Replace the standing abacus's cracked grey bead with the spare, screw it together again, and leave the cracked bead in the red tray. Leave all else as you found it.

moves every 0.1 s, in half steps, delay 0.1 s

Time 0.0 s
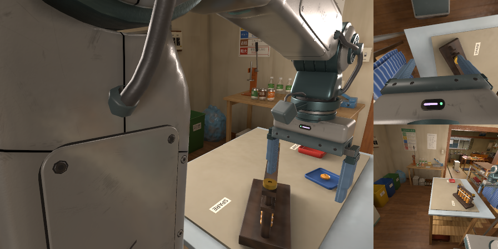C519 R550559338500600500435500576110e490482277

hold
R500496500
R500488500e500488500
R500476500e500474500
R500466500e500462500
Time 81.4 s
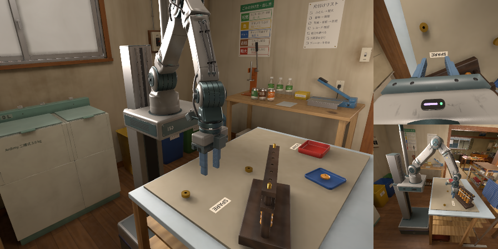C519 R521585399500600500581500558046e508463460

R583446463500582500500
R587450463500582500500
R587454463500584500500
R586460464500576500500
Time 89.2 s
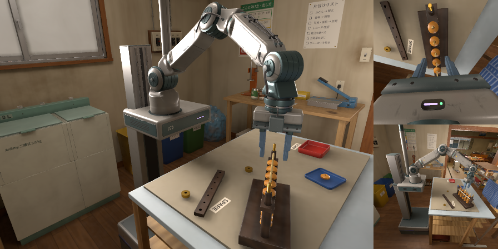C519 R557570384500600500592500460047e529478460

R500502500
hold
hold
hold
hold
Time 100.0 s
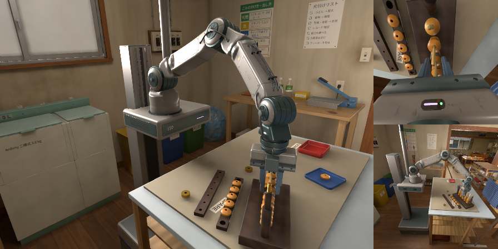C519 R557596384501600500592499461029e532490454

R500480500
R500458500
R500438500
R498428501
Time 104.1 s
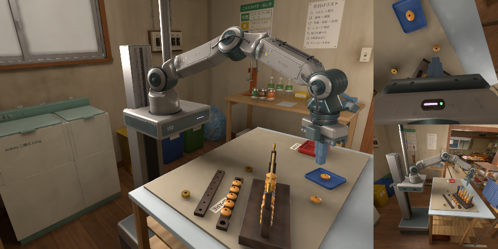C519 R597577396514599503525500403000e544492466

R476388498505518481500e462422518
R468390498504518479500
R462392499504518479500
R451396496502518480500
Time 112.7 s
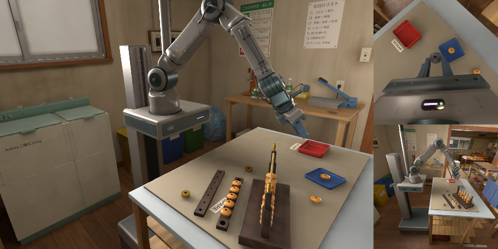C519 R608580445556582507512500401027e532465481

R570542580497476511500
R570542580497476511500e562546547
R569546578497476511500
R569546578497478511500
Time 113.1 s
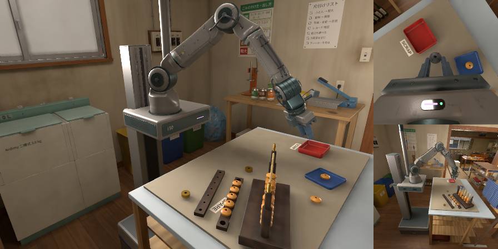C519 R623589461547587514528500404027e544474489

R567550575496480509500
R562550570497484506500
R550548559498490504500
R539538542499494503500
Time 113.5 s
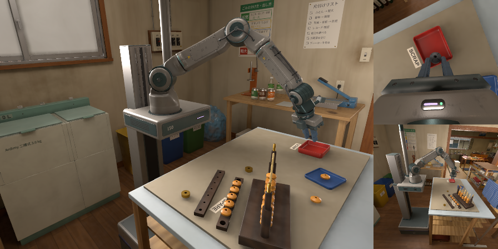C519 R637601479539590518542500409027e557489500

R523526524
R511516510
R504510502
hold
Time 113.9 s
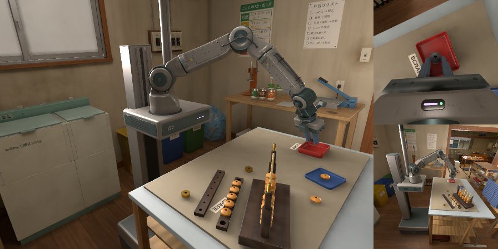C519 R640606482538591518543500410027e560494502

R500502500
hold
hold
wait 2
R500514500
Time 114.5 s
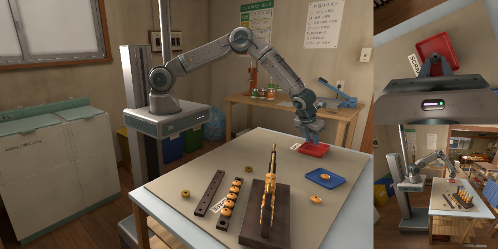C519 R640606482538591518543500410027e560494502

R500528500
R500538500
R500534500
R499526498
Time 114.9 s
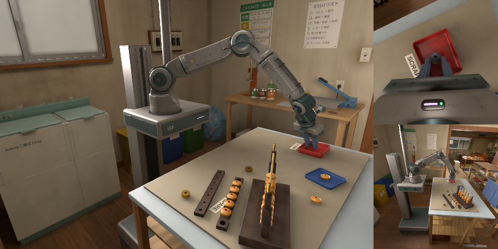C519 R641613482538591519543500410027e562498500

R499516498
hold
hold
hold
R500500500500500500514
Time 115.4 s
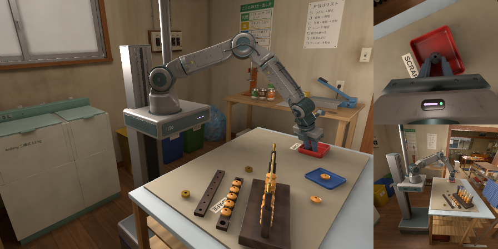C519 R641615482538591518543500410027e562500500

hold
hold
hold
R500488500
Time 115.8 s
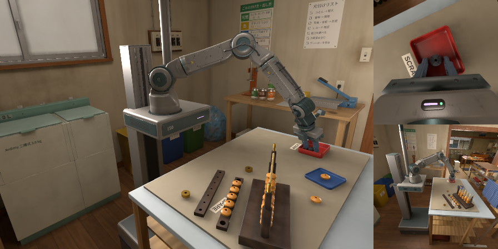C519 R641615482538591518543500410041e562500500

R500468500
R495452491498500501505
R490446476498498504500
R481454448496492509500
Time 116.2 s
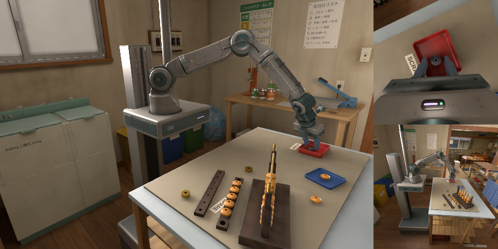C519 R640608481538591518543500410046e560494501

R472466419493484516500
R463478397489480520500
R461484389486478524500
R461492389484478523500e509542467
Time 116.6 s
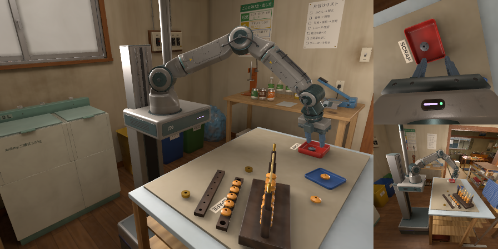C519 R634601463525596516553500415046e560497495

R460498387484478523500
R460504387483478522500
R461508386482478520500
R467518404484482516500
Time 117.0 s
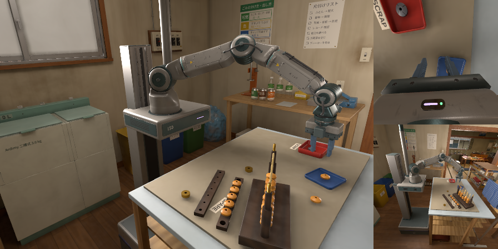C519 R626601439507600506566500425046e560507486

R478526430490488511500
R486528457496494505500
R493522481
R498516497
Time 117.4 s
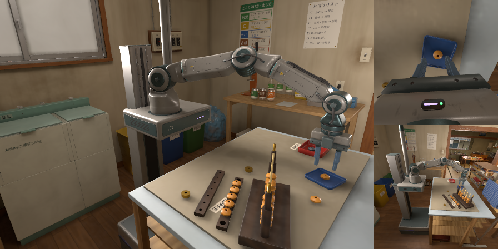C519 R622606426500600500572500430046e560516479

R501508502
hold
hold
hold
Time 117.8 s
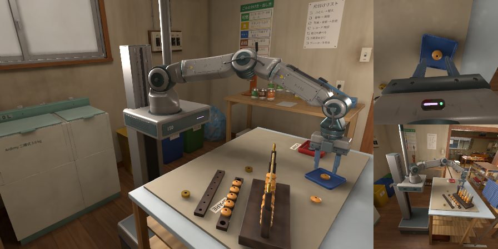C519 R622607426500600500572500430046e560516479

R500500500
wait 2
R504516500
R509530499498500501500
R508536498
R503528498
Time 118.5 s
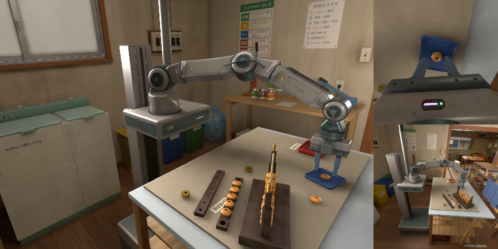C519 R623611426500600500572500430046e560522478

R500518500
R500510500
hold
hold
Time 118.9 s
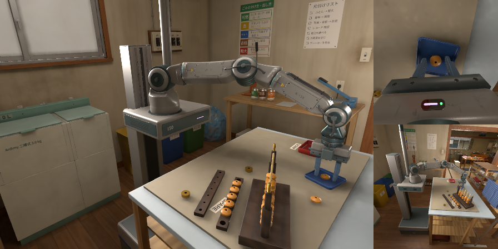C519 R623615426500600500572500430046e560524478

R500500500500500500465
hold
hold
hold
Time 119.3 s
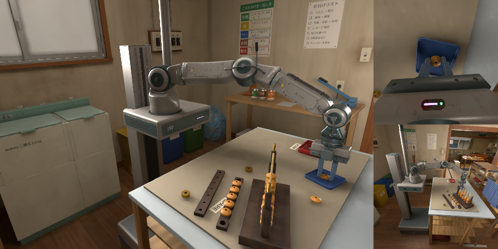C519 R623615426500600500572500430027e560524478

hold
hold
R498480501
R495458499500498500500
R481432488500496500500
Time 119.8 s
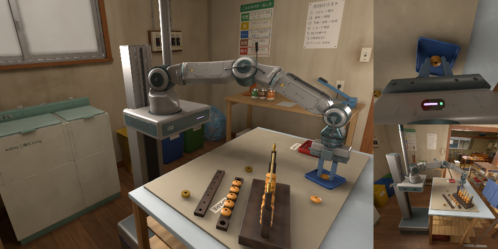C519 R623612426500600500572500430027e560520479

R461418477500494500500
R445414465500490500500
R433422460501488502500
R427432454501486502500e471432494
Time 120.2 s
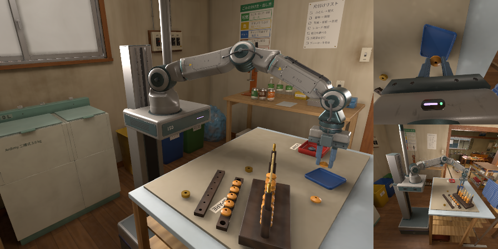C519 R614596420500600499576499435027e556503478

R423438452500486500500
R422442453500486500500
R419444452501488502500
R417450449501488502500
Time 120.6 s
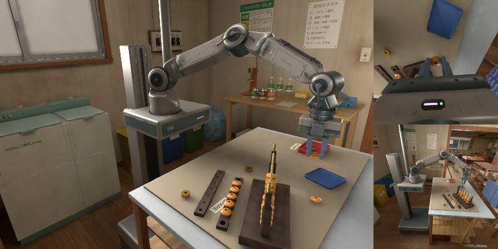C519 R601585411501600499581499442027e551493477

R416452447500486500500
R414456448500486500500
R414458448501486502500
R413462446501486502500
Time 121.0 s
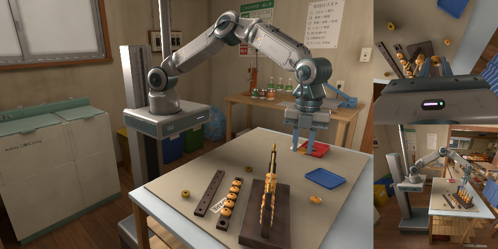C519 R581573399500600500587500451027e540482470

R412466445500486500500
R414476448500490500500
R422486453500492500500
R443506466
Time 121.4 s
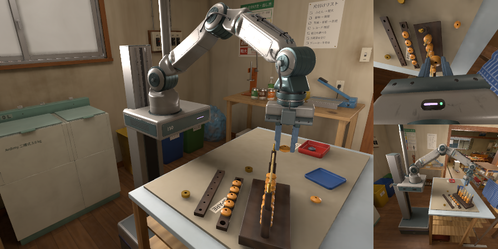C519 R563567388500600500591500459027e531477463

R467520480
R489522493
R499516498e509510499
R500510500
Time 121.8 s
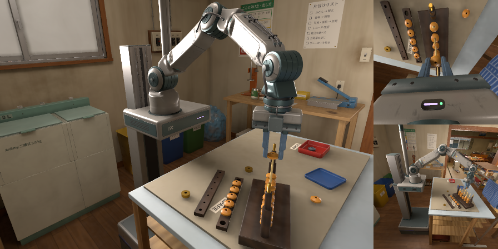C519 R557570384500600500592500460027e530479461

R500506500
hold
hold
hold
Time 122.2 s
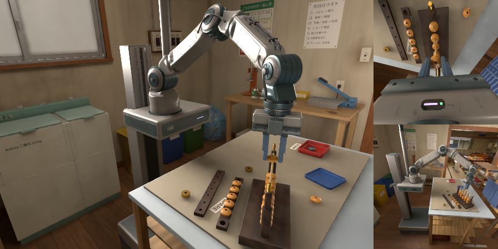C519 R557571384500600500592500460027e531480461

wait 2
R500508500
R501518502500498500500
R500522500
R500520500
